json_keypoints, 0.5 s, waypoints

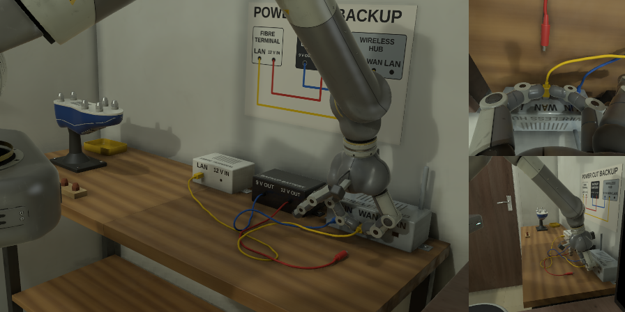R 741 -16 31, 23 10 -97, -32 95 2, 7, tips 0 -17 158, 30 126 156, 0 14 161, -30 125 157. Base. Camera 33 -680 437, 51 82 -27, 86 -52 3
{"arm": {"points": [713.3, -27.5, 147.0, 744.8, -28.6, 30.4, 736.2, -3.0, 31.0], "thumb": [0.0, -16.7, 158.2], "index": [30.3, 125.8, 155.5], "middle": [0.0, 13.6, 161.2], "ring": [-30.3, 125.0, 156.6]}, "base": [0.0, 0.0, 0.000]}

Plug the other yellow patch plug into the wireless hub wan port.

{"arm": {"points": [729.0, -22.4, 147.6, 759.6, -20.3, 31.2, 753.3, -1.4, 31.6], "thumb": [0.0, 7.0, 141.8], "index": [30.3, 125.9, 155.4], "middle": [0.0, -22.4, 132.6], "ring": [-30.3, 130.1, 151.4]}, "base": [0.2, 0.0, 0.000]}
